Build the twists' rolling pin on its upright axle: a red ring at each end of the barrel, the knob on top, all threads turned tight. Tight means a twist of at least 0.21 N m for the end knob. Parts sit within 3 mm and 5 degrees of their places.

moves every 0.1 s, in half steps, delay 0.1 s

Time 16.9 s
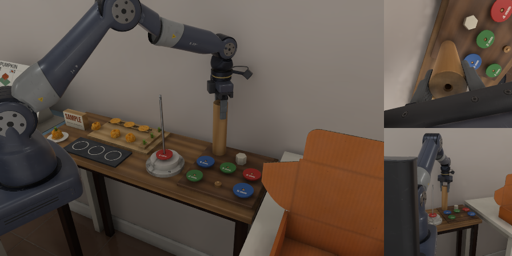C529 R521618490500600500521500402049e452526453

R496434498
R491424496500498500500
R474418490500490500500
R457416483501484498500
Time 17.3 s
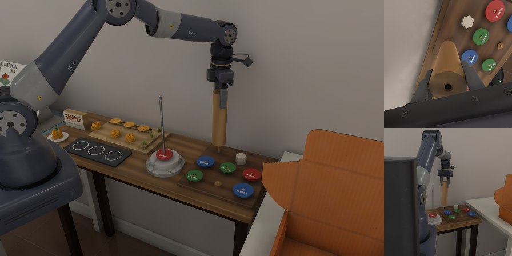C529 R520606490500600500522500402049e449521452

R445416480501480498500
R441418480500478500500
R439418479499478502500
R439420479499478502500
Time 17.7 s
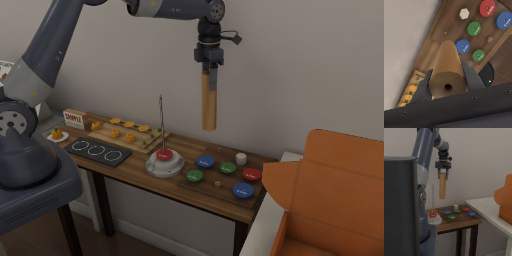C529 R510589486501600500536500407049e437509446

R442422478500478500500
R442420478500478500500
R440418477500478500500
R439420479500478500500
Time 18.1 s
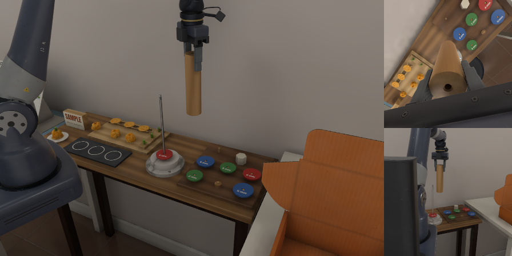C529 R497572482501600500551500414049e424499440

R443426479500480500500
R449432482499482502500
R460444485499486502500
R473460491500490500500
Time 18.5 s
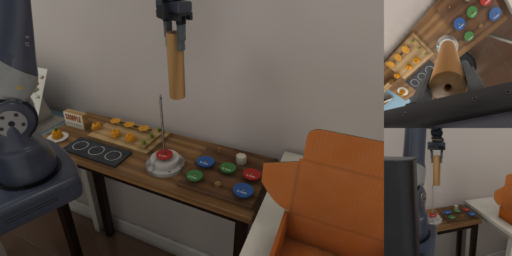C529 R483554477500600500564500423049e410493433

R485478495500494500500
hold
hold
hold
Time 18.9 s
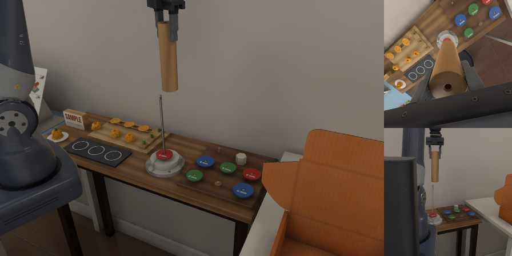C529 R480550477500600500567500426049e408492432

hold
hold
R501498498
R502498496
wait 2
R498498499
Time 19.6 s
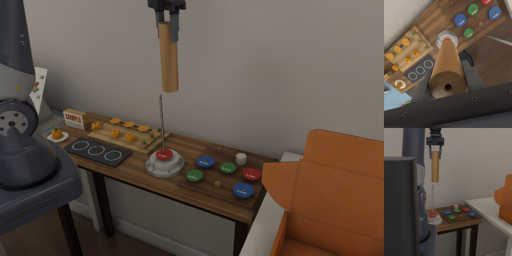C529 R481551476500600500567500426049e409492432

hold
R487498494
R469500490
R460504487
R463510489
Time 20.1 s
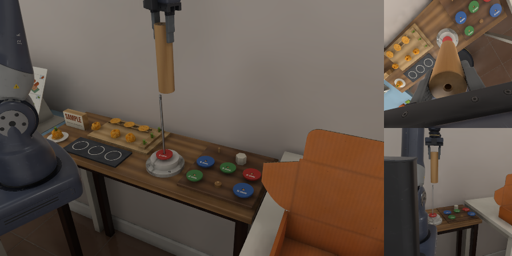C529 R477551475500600500567500426049e406491430

R478514491
R491518496
R498530499
R498546499
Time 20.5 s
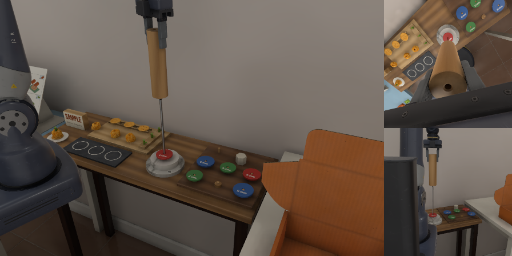C529 R472555474500600500567500426049e402490428

R499562497
R499578497
R499588497
R498592499
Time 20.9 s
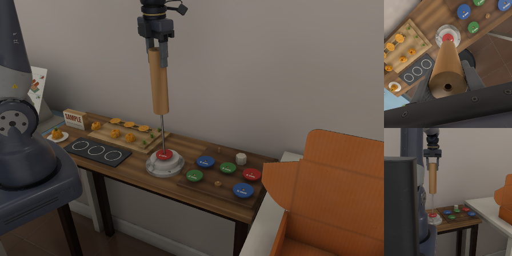C529 R473574474500600500567500426049e404491430

R498592499
R499590497
R499588497
R499590497
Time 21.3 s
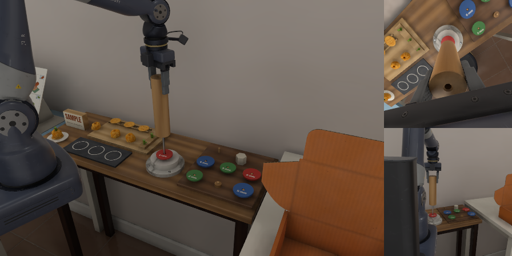C529 R473594474500600500567500426049e411493434

R499576497
R499556497
R498536499
R498514499
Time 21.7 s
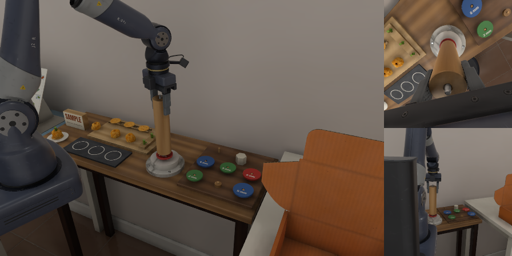C529 R473608474500600500567500426049e417496438

R499504497500500500523
R499500497
hold
hold
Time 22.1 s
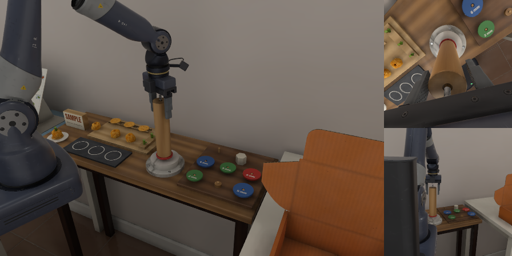C529 R473609474500600500567500426069e418496438

hold
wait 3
R498476499
R498452499
R500428500
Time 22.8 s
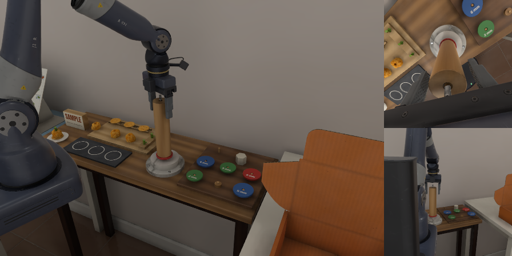C529 R473607474500600500567500426072e417496438

R504414497
R521414493
R543436485500498500500
R566484479500496500500
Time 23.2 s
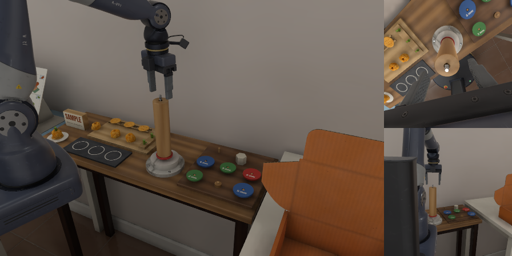C529 R474590474501600500567500426072e410493433

R578530476500496500500
R586556475500496500500
R578562476500496500500
R577566475498496499500
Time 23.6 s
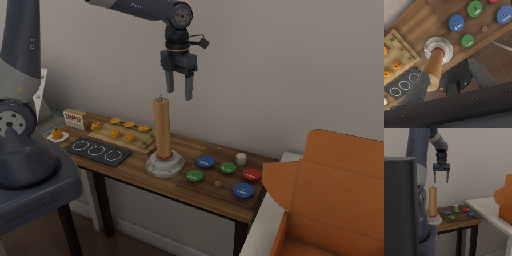C529 R490593469500600500569500428072e421497435

R574566476498496499500
R576570477501496498500
R574570476501496498500
R574568476501496498500
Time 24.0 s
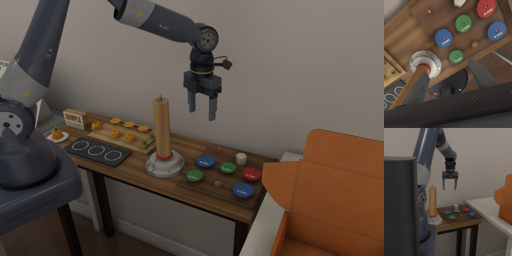C529 R509609463500600500572500430072e442510438

R573566478
R573566478501496498500
R574568476
R573566478499496497500
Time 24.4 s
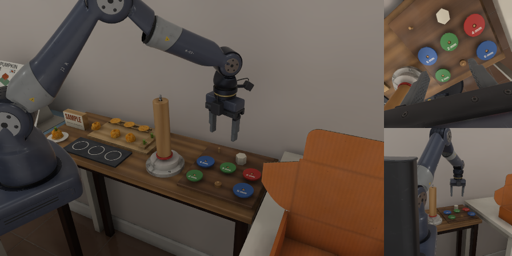C529 R523623458500600500574500432072e453520438

R571564477498496499500
R568564480500496500500
R561560481
R537550487501498498500
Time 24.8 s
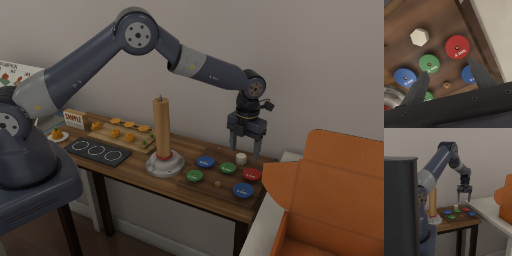C529 R539637453499600500575500434072e467539437

R514536494
R503518499
R500504500
hold
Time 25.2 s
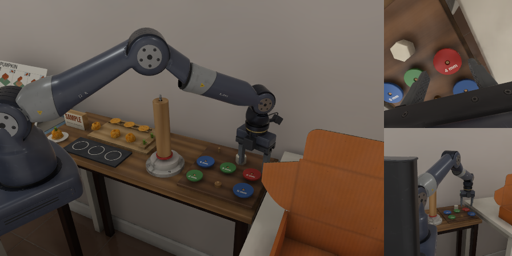C529 R545646451500600500576500435072e471548436

hold
hold
hold
R497496501
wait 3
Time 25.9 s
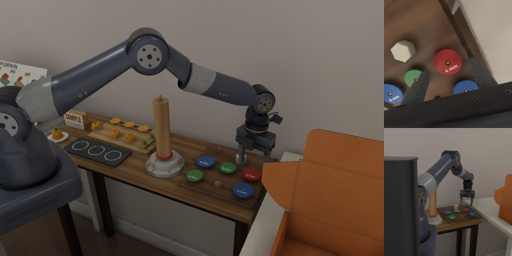C529 R545646452500600500576500435072e471548436

R497520501
R497542501
R498546499
R498534499
R498518499
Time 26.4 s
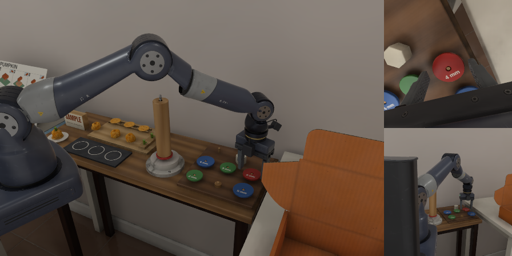C529 R544653452500600500576500435072e472552437

hold
hold
R498498499500500500460
R498498499500500500460
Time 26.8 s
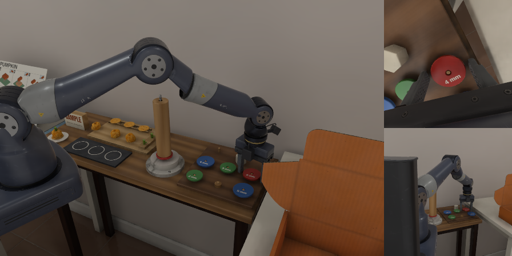C529 R544655452500600500576500435072e473554437

R498498499500500500460
R498498499501500498460
R498498499501500498490
R498498499500500500490
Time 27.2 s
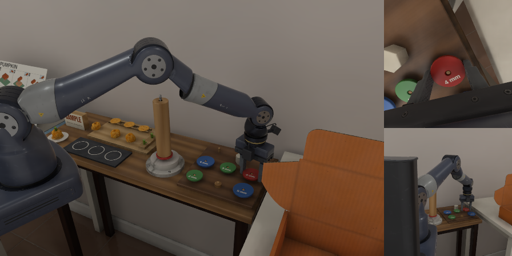C529 R545655452500600500576500435055e473554437

R498498499500500500490
hold
hold
hold
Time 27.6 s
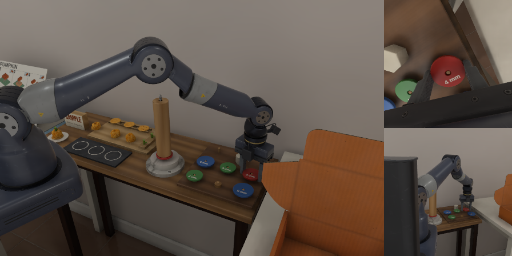C529 R544655452500600500576500435055e473554437

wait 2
R498486499
R498474499
R498462499
R497450501
R485432504500502500500
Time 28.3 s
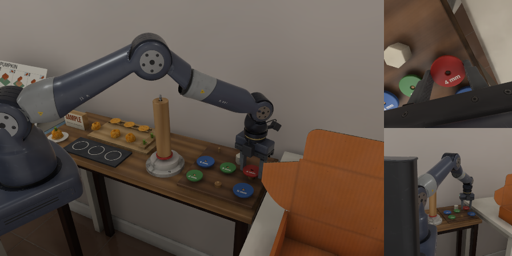C529 R544651452501600500576500435055e472550436

R467418508500504500500
R448416515500504500500
R432422520499504502500
R423432520499504502500
